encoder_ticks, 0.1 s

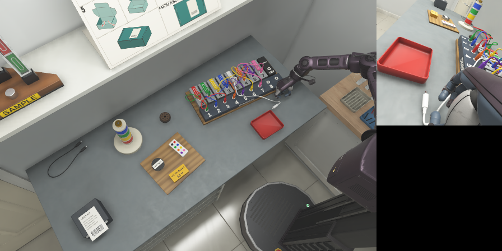R joints 63 65 -97 75 137 -47 -69, 436 -304 56, -22 16 -96, 59 80 0, 10, tips 14 23 90, 15 55 91, 5 37 62, -8 34 55, -18 33 50. Torso joints 846. Base. Camera 329 534 1261, 28 -32 -91, -77 -64 -2
2761,2787,942,2897,3602,1513,1261,10,14,23,90,15,55,91,5,37,62,-8,34,55,-18,33,50,846,0,0,2048

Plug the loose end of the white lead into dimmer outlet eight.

2753,2841,930,2988,3592,1652,1407,11,14,22,91,14,56,92,5,37,63,-8,34,54,-17,33,49,846,0,0,2048
